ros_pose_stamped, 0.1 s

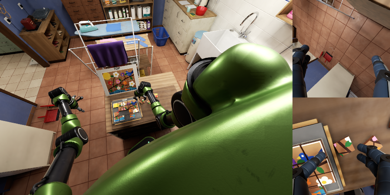R 507 -279 77, -4 -8 -100, -51 -86 9, 66, tips 0 -42 145, 12 41 147, -12 41 146. L 727 221 214, 48 0 -88, -88 0 -48, 126, tips 0 75 145, 12 -74 147, -12 -74 147. Base. Head -37 61. Camera 87 -39 987, 38 -29 -88, -60 -80 0
right_pose: {position: {x: 0.5068, y: -0.2792, z: 0.0774}, orientation: {x: 0.964, y: -0.264, z: -0.008, w: 0.043}}
right_gripper: {position: 0.0660}
right_thumb: {thumb_x: 0.0000, thumb_y: -0.0421, thumb_z: 0.1451}
right_index: {index_x: 0.0115, index_y: 0.0412, index_z: 0.1466}
right_middle: {middle_x: -0.0115, middle_y: 0.0407, middle_z: 0.1463}
left_pose: {position: {x: 0.7272, y: 0.2208, z: 0.2138}, orientation: {x: -0.685, y: 0.686, z: -0.174, w: 0.174}}
left_gripper: {position: 0.1261}
left_thumb: {thumb_x: 0.0000, thumb_y: 0.0752, thumb_z: 0.1454}
left_index: {index_x: 0.0115, index_y: -0.0741, index_z: 0.1465}
left_middle: {middle_x: -0.0115, middle_y: -0.0741, middle_z: 0.1465}
base: {forward: 0.0000, left: 0.0000, turn_left: 0.000}
head: {pan: -0.641, tilt: 1.069}

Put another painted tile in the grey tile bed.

right_pose: {position: {x: 0.4887, y: -0.3584, z: 0.0765}, orientation: {x: 0.958, y: -0.285, z: -0.007, w: 0.025}}
right_gripper: {position: 0.0662}
right_thumb: {thumb_x: 0.0000, thumb_y: -0.0424, thumb_z: 0.1451}
right_index: {index_x: 0.0115, index_y: 0.0408, index_z: 0.1465}
right_middle: {middle_x: -0.0115, middle_y: 0.0409, middle_z: 0.1464}
left_pose: {position: {x: 0.7273, y: 0.2205, z: 0.2138}, orientation: {x: -0.685, y: 0.685, z: -0.175, w: 0.175}}
base: {forward: -0.0001, left: -0.0001, turn_left: 0.000}
head: {pan: -0.640, tilt: 1.068}
